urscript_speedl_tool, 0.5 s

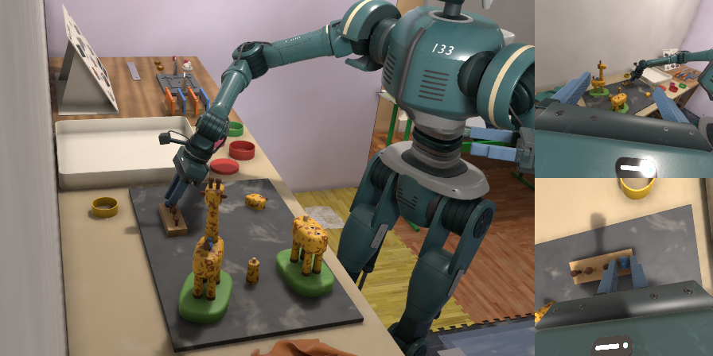R -165 790 1355, -42 90 -13, -32 -1 95, 23. L 425 442 1053, -95 7 30, 30 13 94, 110. Base. Camera 845, 4 46 88, 100 -9 0

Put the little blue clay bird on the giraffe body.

speedl(in_tool([-0.001, 0.000, 0.012, -0.02, 0.00, -0.01]), a=5) # right
rq_move(255) # right
speedl(in_tool([0.000, 0.000, 0.000, 0.00, 0.00, 0.00]), a=5) # left
rq_move(0) # left
set_base([0.000, 0.000, 0.000])
